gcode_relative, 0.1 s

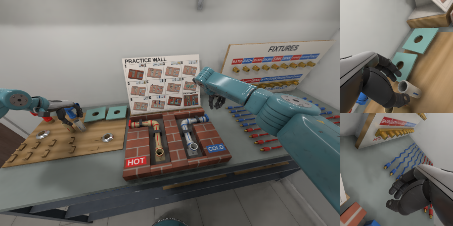R 646 -252 98, -1 -3 -100, 28 -96 2, 11, tips 16 34 124, 24 60 125, 7 60 125. L 550 477 98, 0 1 -100, -98 18 0, 41, tips 15 -19 124, 24 -75 125, 6 -74 125. Base. Head 0 43. Camera 155 0 508, 73 0 -68, 0 -100 0

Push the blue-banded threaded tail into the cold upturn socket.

T1 G91 G1 X0.0 Y0.0 Z0.0 A0.0 B0.0 C0.0 S11.4
T2 G91 G1 X-0.1 Y0.1 Z-7.5 A0.0 B0.0 C0.0 S40.4
